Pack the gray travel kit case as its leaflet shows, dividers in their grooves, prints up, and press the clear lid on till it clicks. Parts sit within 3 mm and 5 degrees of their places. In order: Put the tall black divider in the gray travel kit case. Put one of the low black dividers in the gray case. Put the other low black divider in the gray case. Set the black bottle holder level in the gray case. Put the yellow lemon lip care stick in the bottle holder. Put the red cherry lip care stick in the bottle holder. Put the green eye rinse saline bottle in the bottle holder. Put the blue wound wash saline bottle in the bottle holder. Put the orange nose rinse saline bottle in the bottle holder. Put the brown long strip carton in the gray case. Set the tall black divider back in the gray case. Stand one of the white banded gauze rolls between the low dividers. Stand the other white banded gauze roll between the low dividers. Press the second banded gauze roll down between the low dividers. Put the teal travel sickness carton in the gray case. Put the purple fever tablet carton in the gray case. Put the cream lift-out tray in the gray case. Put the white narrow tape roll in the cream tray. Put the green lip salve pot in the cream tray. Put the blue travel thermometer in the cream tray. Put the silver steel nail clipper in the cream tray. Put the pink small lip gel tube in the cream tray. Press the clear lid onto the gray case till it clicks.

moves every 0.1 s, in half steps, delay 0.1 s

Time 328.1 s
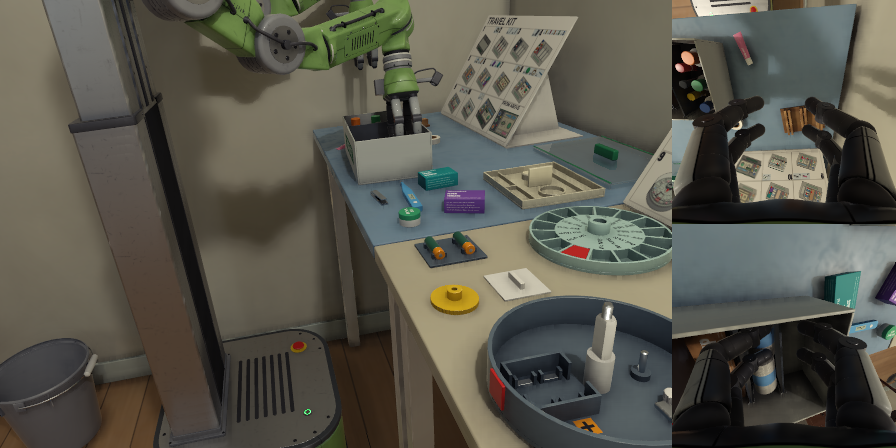C524 R531572497502595470505470405028t518479646i518523647m482523647r482477646e470515467 L519539581500600499495501600045t519530647i518470646m482469646r482531647e451498553

R498500503
R498502506t500497501
R497502505
R498502503t500495502
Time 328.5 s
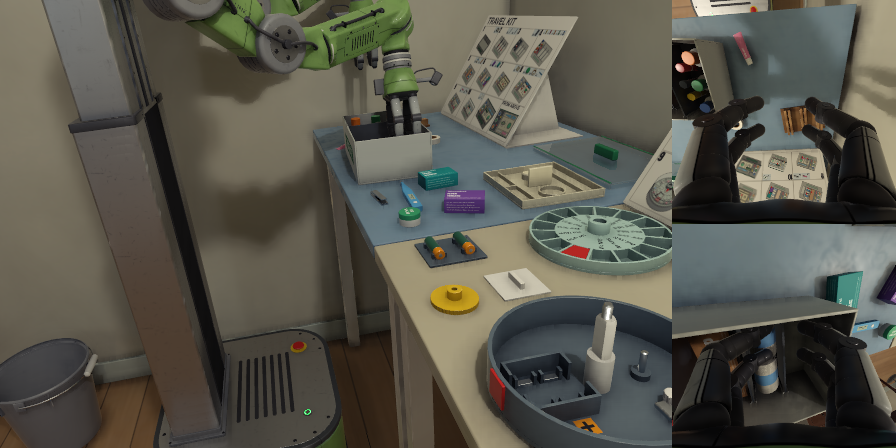C524 R531572498502595470505470405027t518479646i518523647m482523647r482477646e471515468 L519539581500600499495501600045t519530647i518470646m482469646r482531647e451498553

R498502503
R498502503r500499501
Rt500495502
Rt500495501
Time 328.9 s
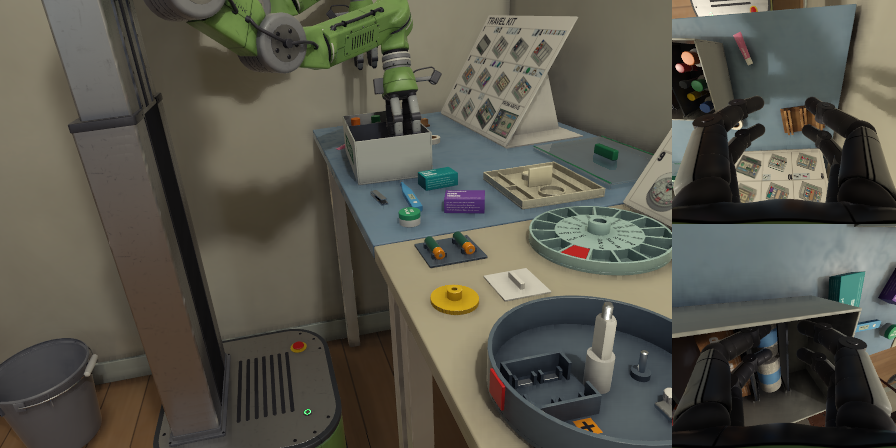C524 R531572499502595470505470405028t518478647i518523647m482523647r482477647e471515468 L519539581500600499495501600045t519530647i518470646m482469646r482531647e451498553

Rt500495501
Rt500495501
hold
Rr500501500
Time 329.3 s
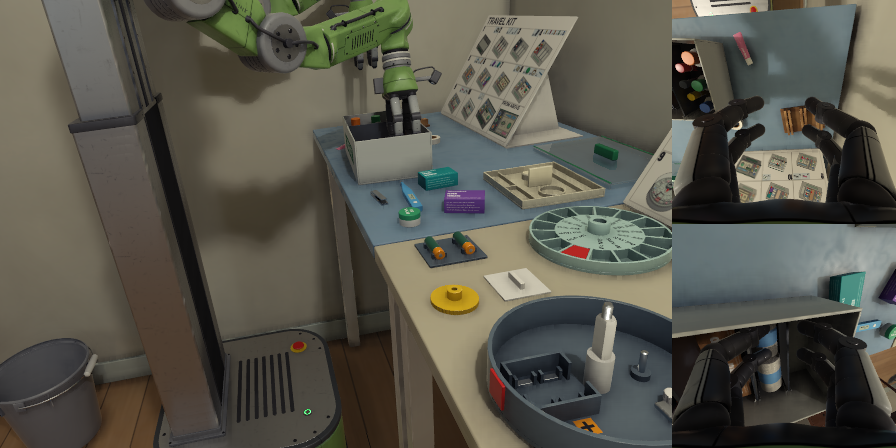C524 R531572500502595470505470405030t518477647i518523647m482523647r482477647e471514468 L519539581500600499495501600045t519530647i518470646m482469646r482531647e451498553

hold
R498502496
Rt501496501
R498500496
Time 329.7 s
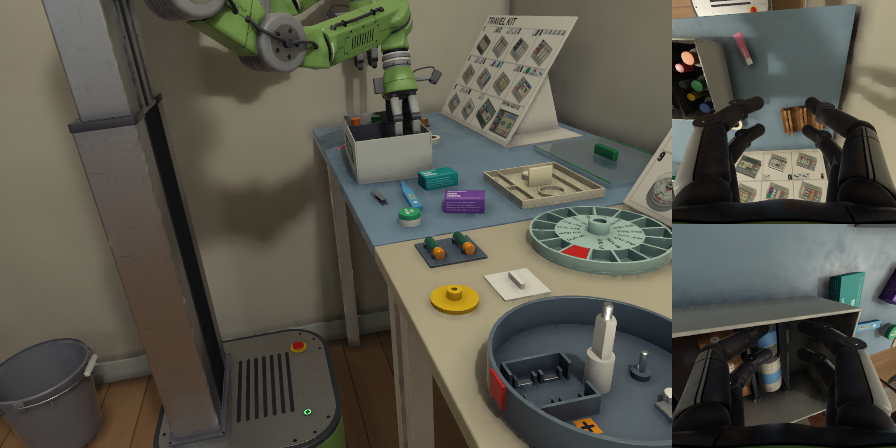C524 R531572499502595470505470405031t518476647i518523647m482523647r482477647e471514468 L519539581500600499495501600045t519530647i518470646m482469646r482531647e451498553

R498498496
R498494496
R498490499
R498480499t500502500
R498468499t499503499
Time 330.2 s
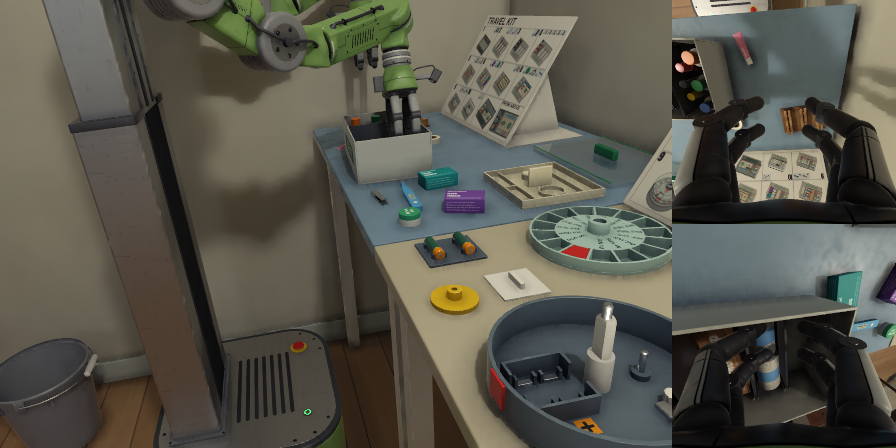C524 R531571499501595470505470405034t519473648i518523647m482523647r482477647e471514468 L519539581500600499495501600045t519530647i518470646m482469646r482531647e451498553

R496454500t499503499
R493446500
R486454500512500500500t500501500
R480466502525500502500
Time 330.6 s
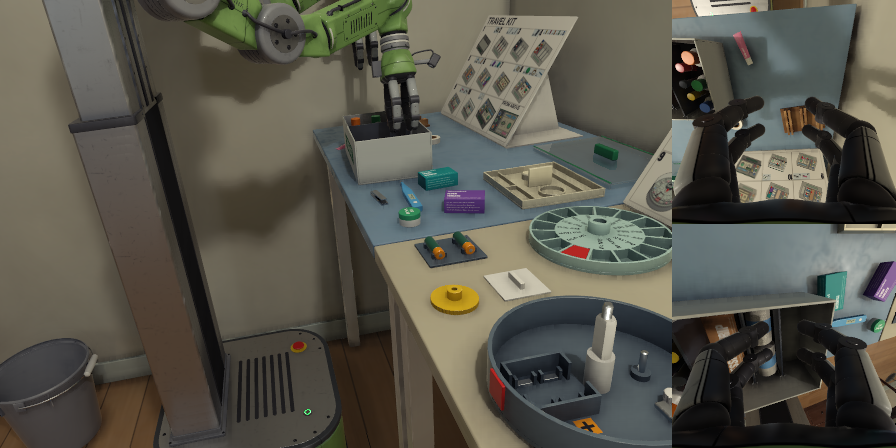C524 R531562499502595470505470405030t518476647i518523647m482523647r482477647e471510468 L519539581500600499495501600045t519530647i518470646m482469646r482531647e451498553

R476472504534500503500
R473476504534500503500
R476480504525500502500
R483486504518500502500
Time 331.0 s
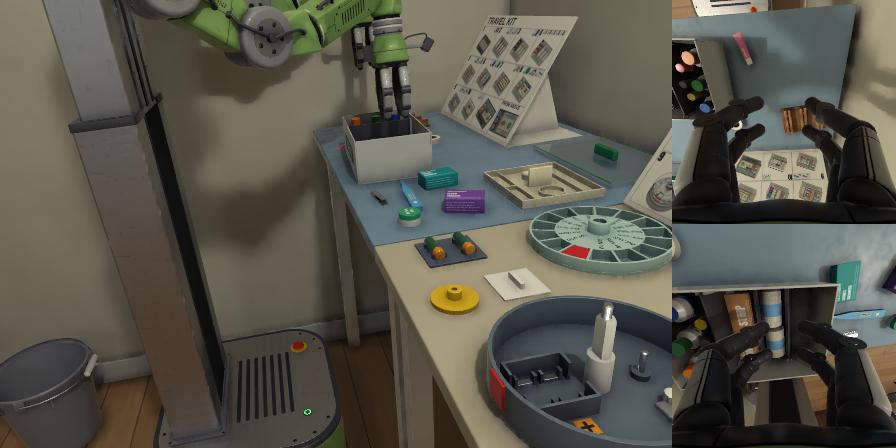C524 R526555501501600492506492401030t518477647i518523647m482523647r482478647e465512462 L519539581500600499495501600045t519530647i518470646m482469646r482531647e451498553

R492492502511500502500
hold
R498500499
hold
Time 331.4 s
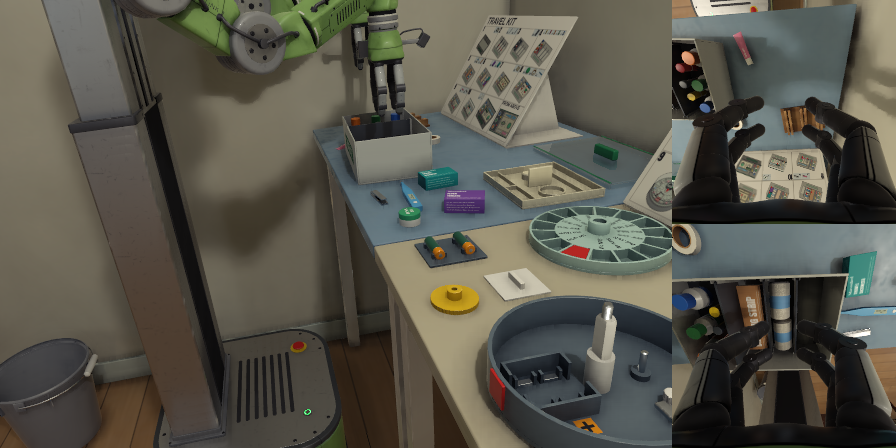C524 R524554502500600501506501400030t518477647i518523647m482523647r482478647e463513459 L519539581500600499495501600045t519530647i518470646m482469646r482531647e451498553

hold
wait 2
R508516503t500505500i500494500m500495500r500506500
R518534505
R523542505t500505500i500494500m500495500r500506500
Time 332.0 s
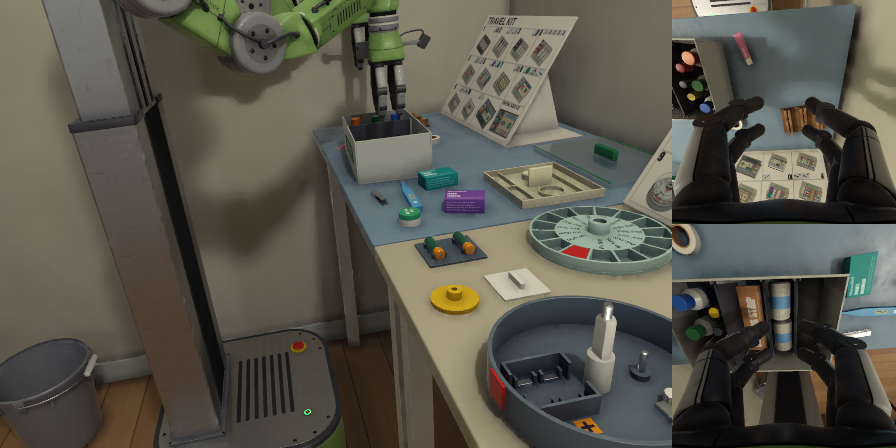C524 R524555502500600501506501400028t518478647i518522647m482522647r482479647e464514460 L519539581500600499495501600045t519530647i518470646m482469646r482531647e451498553

R523540505t500505500i500494500m500495500r500506500
R518540505t500505500m500495500
R512540503t500503499i500494498m500495498r500505498
R506538499t500511496i500483493m500484494r500517493
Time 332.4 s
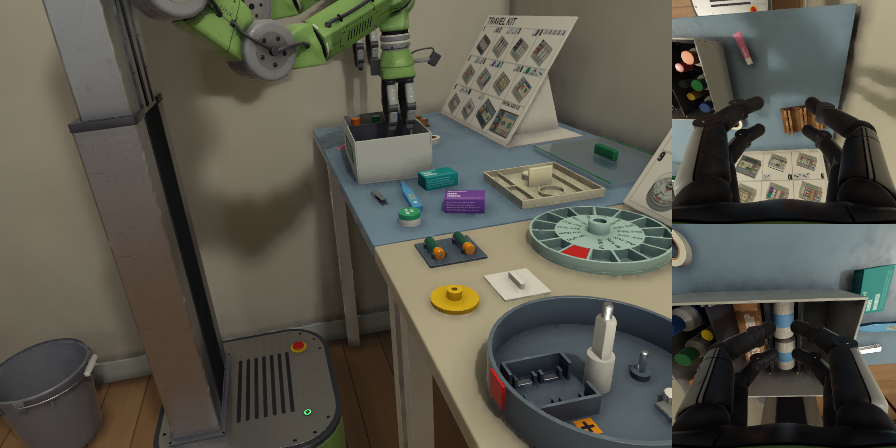C524 R530564504499600500506500400013t518485647i518514647m482516647r482486647e467517461 L519539581500600499495501600045t519530647i518470646m482469646r482531647e451498553

R501534498t500501500i500499500m500499500r500499500
R498530499i500504502m500502502r500496502
R498522499
R498516499
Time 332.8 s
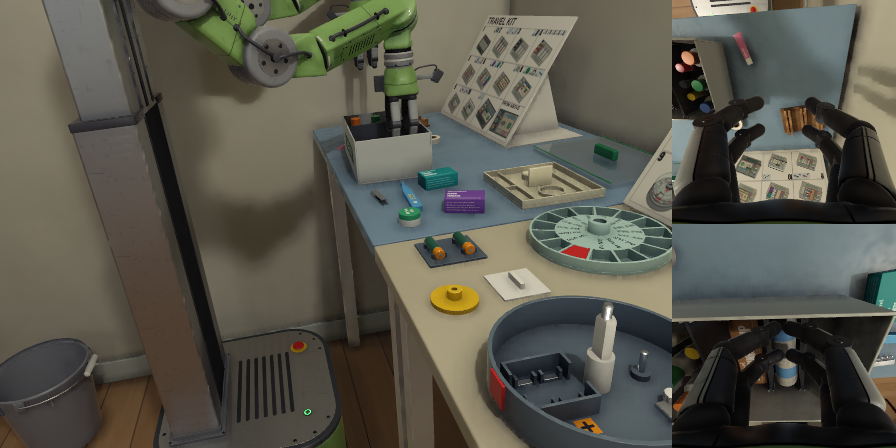C524 R530572504500600500506500400004t518489646i518509646m482511645r482490646e467519461 L519539581500600499495501600045t519530647i518470646m482469646r482531647e451498553

R498512499
R498504499498500499500
R498502496
R498502496500500500500
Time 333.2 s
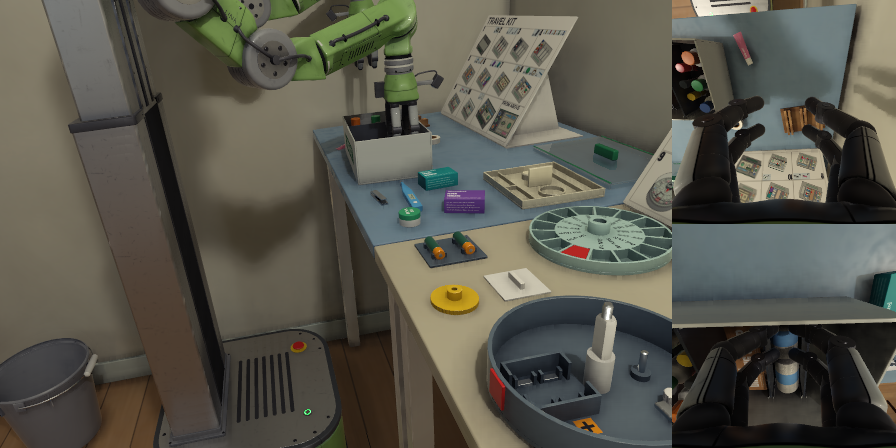C524 R531575504500600500506500400009t518487646i518513647m482513647r482487647e467520461 L519539581500600499495501600045t519530647i518470646m482469646r482531647e451498553

hold
hold
R498504496
hold
R498504496500496500500
